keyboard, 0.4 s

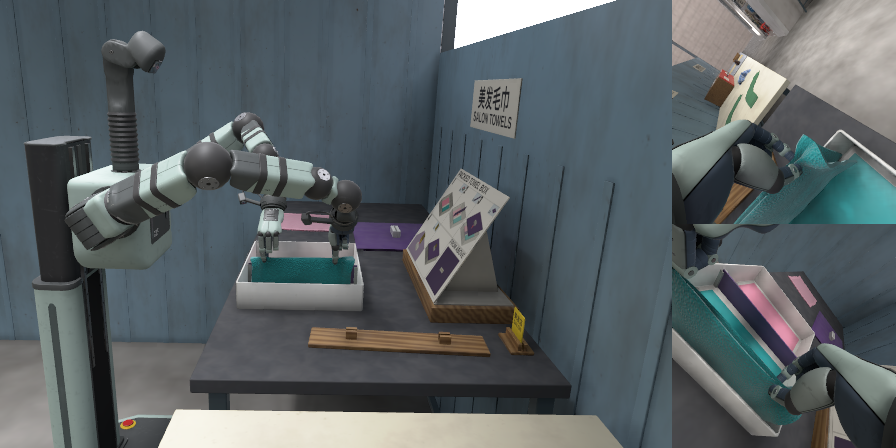R 11 400 1170, -1 100 0, -3 0 100, 0, tips 13 35 102, 13 52 104, 5 38 53, -9 36 47. L -156 398 1169, 0 100 0, -2 0 100, 0, tips 14 -30 103, 16 -46 104, 5 -38 53, -9 -36 47. Base. Camera 1329, 1 26 97, 100 -3 0

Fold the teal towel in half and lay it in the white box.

R> a1 f41 w41 L> a1 f41 w41
